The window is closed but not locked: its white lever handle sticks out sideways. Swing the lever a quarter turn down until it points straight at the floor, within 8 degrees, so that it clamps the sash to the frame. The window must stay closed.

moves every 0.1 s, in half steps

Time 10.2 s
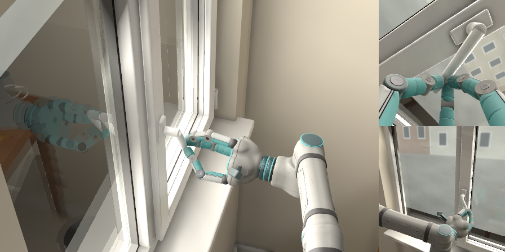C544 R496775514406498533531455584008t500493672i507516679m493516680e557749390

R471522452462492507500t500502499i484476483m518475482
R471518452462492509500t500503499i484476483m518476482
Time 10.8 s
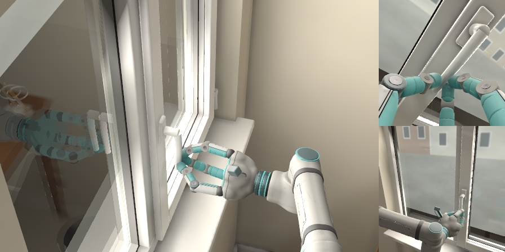C544 R493777504406499533533495594015t500488675i508519680m494518680e556748380

R476500467483492505500t500496502i494483495m506483494
R479500474i492479493m507479493
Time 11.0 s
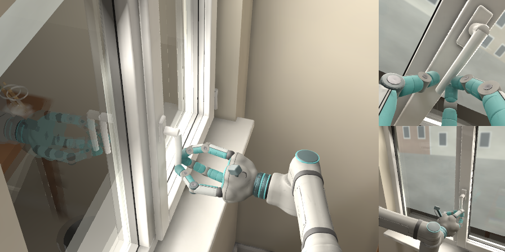C544 R493777503406499534534500594022t500486676i509523680m494523680e556748378

R478500477498492500500t500501499i491477492m509476492
Rt500502499i489476491m510475491
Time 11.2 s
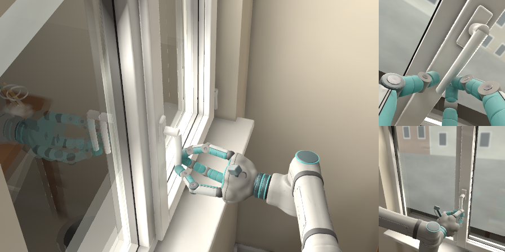C544 R493777503406500534534500594022t500486676i508523680m494523681e556748378

Rt500503499i488475491m511474490
Rt500503499i487474490m512473489
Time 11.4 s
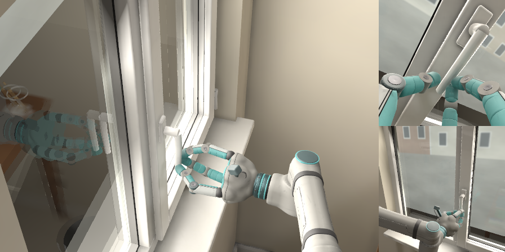C544 R493777503406500534534500594021t500488675i508523681m494523681e556748377

Rt500503499i487473489m513472489
R479502482t500502499i485476488m515475488
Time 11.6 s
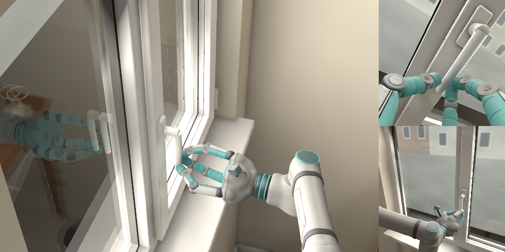C544 R493777503406500534534500594020t500490674i508523681m494523681e556748377

R482502488t500495501i492480491m507479491
R486502499t500479504i511491497m487490497
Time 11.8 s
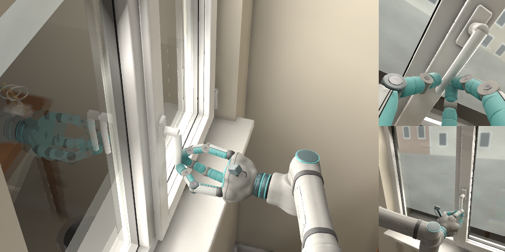C544 R493777503406500533533500594019t500487675i509521680m494521680e556748378

R491502504t500470505i529502499m468502499
R499500508t500472503i534506500m464506500
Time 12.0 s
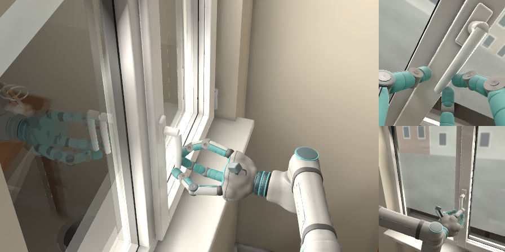C544 R493777504405500531531500595043t500466679i522521678m479521678e556748380

R511498508t500481501i534508500m464508500
R523500508t500491500i521503499m478503499
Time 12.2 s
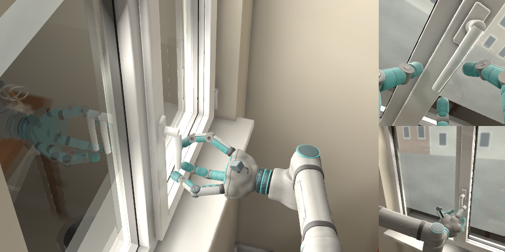C544 R494777505405500531531500595077t500455679i543526678m458526678e557748382

R538500501i505499500m494500500
R550500493i497498501m503498501
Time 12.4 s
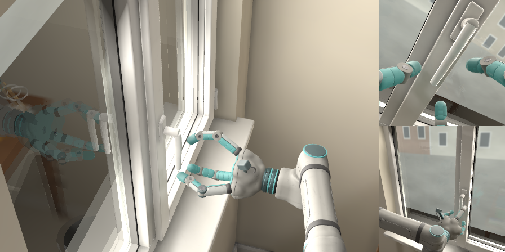C544 R499777505405500530530500595083t500453679i547525678m453525678e557748383

R566500484
R580500477i496499500m504499500
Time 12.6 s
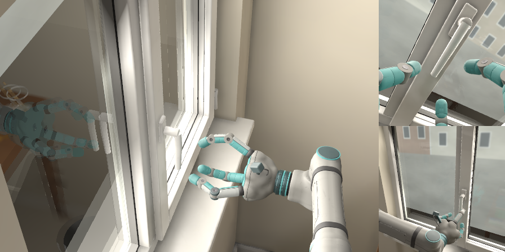C544 R507778503405500530530500595078t500453679i543524679m457524679e557748382

R580500475
R572498477m502500500
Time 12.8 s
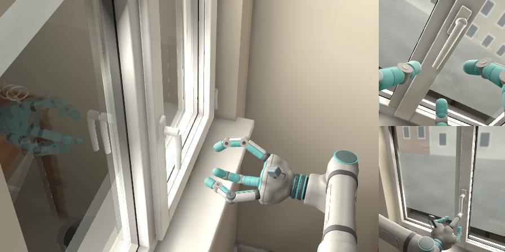C544 R515777500405500531531500595077t500453679i542524679m458524679e557748381

R556500484i499500500
R539500489
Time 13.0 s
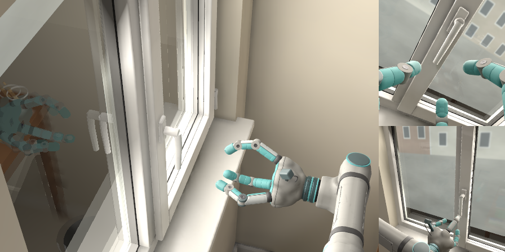C544 R521778498405500531531500595076t500453679i542524679m459524679e557748380

R522500494
hold
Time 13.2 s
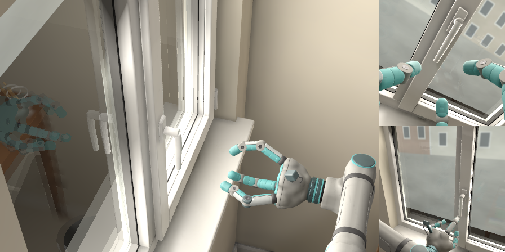C544 R523777498405500530530500595076t500453679i541524679m459524679e557748380

hold
hold
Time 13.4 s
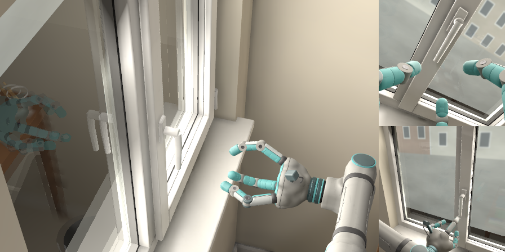C544 R523778498405500530530500595076t500453679i541524679m459524679e557748381

hold
hold
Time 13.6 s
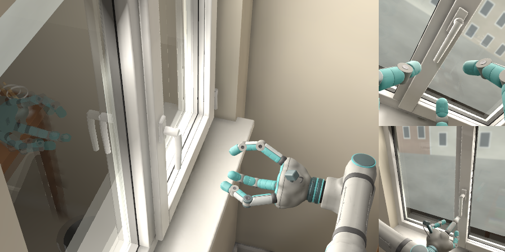C544 R523777498405500530530500595076t500453679i541524679m459524679e557748381

hold
hold
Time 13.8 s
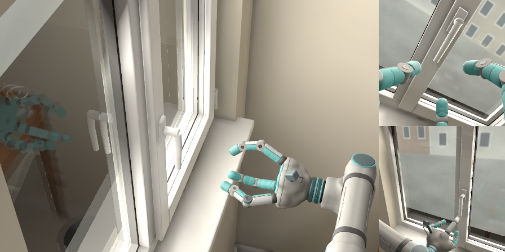C544 R523777498405500530530500595076t500453679i541524679m459524679e557748381

hold
hold
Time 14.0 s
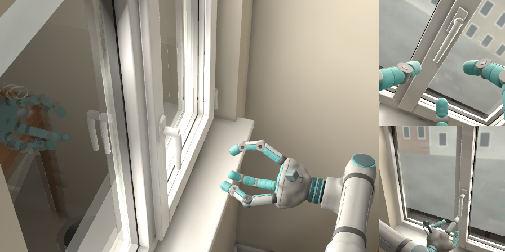C544 R523777498405500530530500595076t500453679i541524679m459524679e557748381

done
